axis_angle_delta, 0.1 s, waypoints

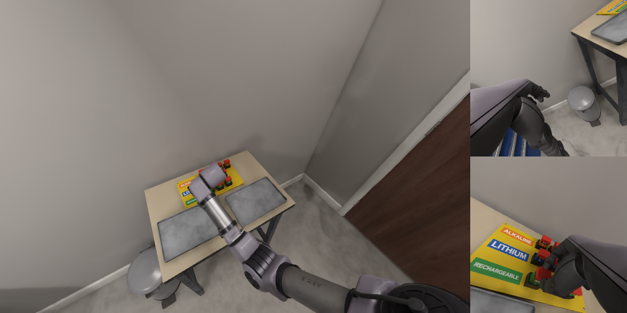R 647 -272 74, 1 -1 -100, 90 -43 1, 7, tips 14 32 124, 22 62 126, 5 45 63, -12 43 55, -28 40 51. L 414 301 58, 0 0 -100, -100 0 0, 96, tips 15 12 123, 26 -105 124, 5 -106 125, -16 -106 122, -40 -102 103. Base. Head -41 45. Camera 221 -54 722, 53 -47 -70, -66 -75 0

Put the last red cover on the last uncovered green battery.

right position: -0.1 0.1 -1.0; rotation: 0.36 -0.27 0.89 0.5; gripper: 0.0; thumb: 0.2 1.1 -0.4; index: -0.1 -1.1 -0.4; middle: 0.0 -0.1 0.1; ring: 0.0 0.0 0.0; little: 0.0 0.0 0.0
left position: 0.0 0.0 0.0
base: 0.0 0.0 0.0
head: 0.5 0.2
